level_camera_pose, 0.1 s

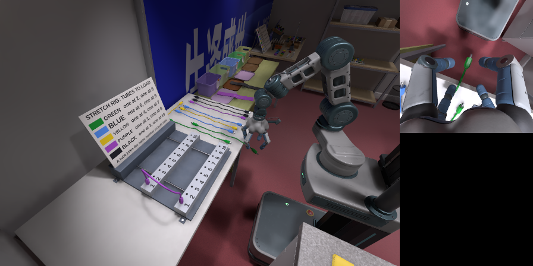R 296 680 709, 5 100 -3, -74 1 -67, 76, tips 0 -47 158, 50 0 158, 0 48 158, -49 0 158. Base. Camera 1515, 1 66 75, 100 -1 0
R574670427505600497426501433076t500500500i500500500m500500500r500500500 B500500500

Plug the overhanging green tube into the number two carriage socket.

R573670427508600496421504439054t500513500i488500500m500488500r512500500
